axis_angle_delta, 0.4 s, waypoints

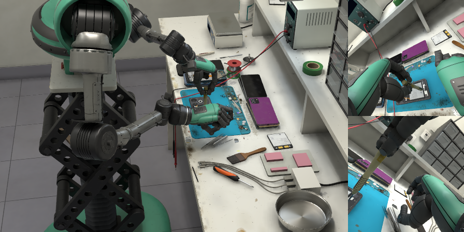R 399 -94 815, 62 1 -79, 79 2 62, 16, tips 17 25 106, 17 68 107, 6 44 74, -10 41 66, -21 39 60. L 349 5 894, 1 3 -100, -96 -28 -2, 5, tips 15 -38 124, 24 -57 125, 6 -58 124, -10 -43 56, -22 -42 51. Base. Camera 75 -1509 1888, 9 81 -58, 99 -12 -1

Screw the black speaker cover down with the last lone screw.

right thumb: 0.0 -0.1 0.1; index: 0.0 0.0 0.0; middle: 0.0 0.0 0.0; ring: 0.0 0.0 0.0; little: 0.0 0.0 0.0
left position: 0.0 0.1 -0.3; gripper: 0.0; thumb: 0.1 -1.1 -0.4; index: -0.1 0.6 -0.2; middle: 0.0 0.5 -0.2; ring: 0.0 0.0 0.0; little: 0.1 0.1 0.0
base: 0.0 0.0 0.0
